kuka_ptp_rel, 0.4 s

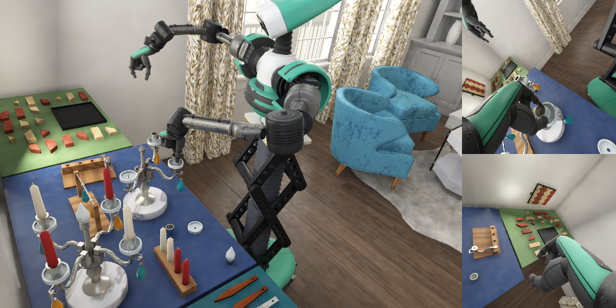R joints 109 67 -98 112 65 -86 80, 497 -302 414, 2 5 -100, 83 -56 -1, 24, tips 15 20 124, 15 74 125, 6 44 74, -10 41 66, -22 40 59. L joints 93 58 -104 109 115 -49 -52, 410 117 264, 4 -2 -100, -1 100 -2, 13, tips 16 -27 124, 15 -66 126, 7 -45 63, -10 -42 56, -22 -41 51. Torso joints 403. Base. Camera 562 1089 891, -29 -80 -52, -95 29 9

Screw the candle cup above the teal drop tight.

R: PTP_REL {A1 -0.44, A2 0.20, A3 -0.33, A4 0.33, A5 -0.46, A6 0.45, A7 0.39}
R: GRIP(23.9)
L: PTP_REL {A1 -3.98, A2 -14.58, A3 5.06, A4 -17.25, A5 6.10, A6 -28.19, A7 -38.88}
L: GRIP(0.2)
SET_torso({t1 4.9})
